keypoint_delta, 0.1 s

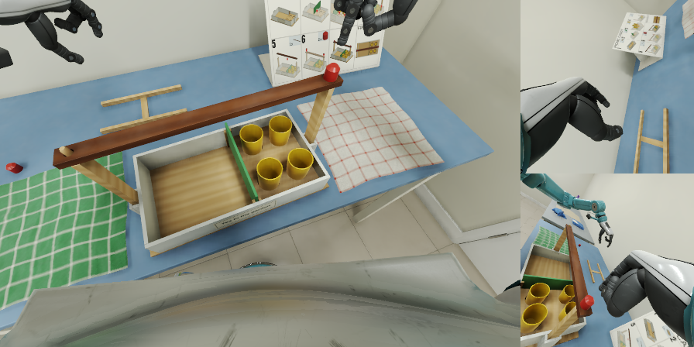R 128 174 327, -34 94 -1, -91 -33 25, 0, tips 21 44 81, 18 48 125, 6 43 74. L -321 219 390, -11 91 39, -47 30 -83, 29, tips 15 -16 124, 15 -77 126, 7 -44 74. Base. Camera 493, 0 88 47, 100 0 0

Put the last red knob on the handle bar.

R500500500t500500500i499499500m500500500 L444526518513506481500508488t500500500i500500500m500500500 B500500500
